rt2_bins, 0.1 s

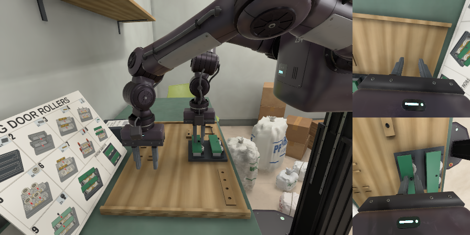R 425 0 887, 0 0 -100, -100 4 0, 15. L 585 185 903, 0 0 -100, 100 0 0, 40. Base. Camera 459 624 1221, 7 -93 -36, -100 -7 -4

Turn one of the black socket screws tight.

0 128 128 128 128 128 172 220 128 128 128 128 128 128 163 128 128 128
